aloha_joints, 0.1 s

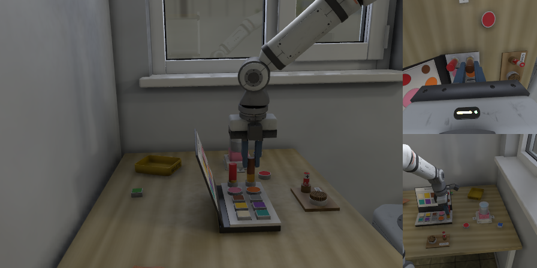R joints 12 10 121 -9 47 77, 466 -112 86, 1 -12 -99, -99 -12 0, 19. Torso joints 324. Base. Camera 507 719 377, 10 -96 -25, -100 -9 -2
[0.205, 0.178, 2.107, -0.164, 0.825, 1.349, 0.17, 0.324, 0.000, 0.000, 0.000]

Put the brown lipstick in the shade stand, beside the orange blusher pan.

[0.203, 0.193, 2.120, -0.167, 0.797, 1.357, 0.13, 0.324, 0.000, 0.000, -0.001]
